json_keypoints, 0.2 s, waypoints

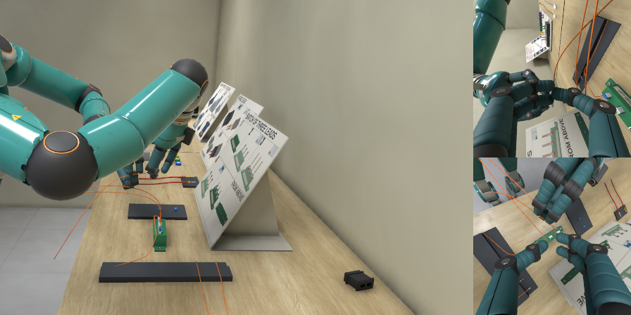R 462 -55 181, -17 50 -85, 45 81 39, 11, tips 0 -15 145, 12 14 147, -12 13 147. L 418 -41 163, 42 -88 -23, 1 26 -97, 0, tips 0 8 129, 12 -5 130, -12 -4 131. Base. Camera 420 -1020 435, 21 95 -22, 98 -19 9
{"right": {"points": [482.1, -115.2, 282.6, 454.8, -67.7, 174.7, 468.9, -42.5, 186.8], "thumb": [0.0, -14.7, 145.0], "index": [11.5, 13.9, 146.8], "middle": [-11.5, 13.5, 146.6]}, "left": {"points": [367.8, 64.1, 190.9, 418.3, -38.6, 153.4, 418.0, -43.8, 172.7], "thumb": [0.0, 7.8, 129.2], "index": [11.5, -4.7, 130.4], "middle": [-11.5, -4.3, 130.6]}, "base": [0.0, 0.0, 0.000]}

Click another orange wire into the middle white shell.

{"right": {"points": [469.5, -138.9, 274.8, 452.8, -98.5, 161.9, 460.7, -71.3, 174.8], "thumb": [0.0, -14.8, 145.0], "index": [11.5, 13.7, 146.8], "middle": [-11.5, 12.9, 146.9]}, "left": {"points": [369.7, 65.2, 188.7, 419.6, -37.8, 151.4, 420.1, -42.7, 170.8], "thumb": [0.0, 5.4, 127.9], "index": [11.5, -2.9, 129.4], "middle": [-11.5, -2.1, 129.3]}, "base": [0.0, 0.1, 0.000]}
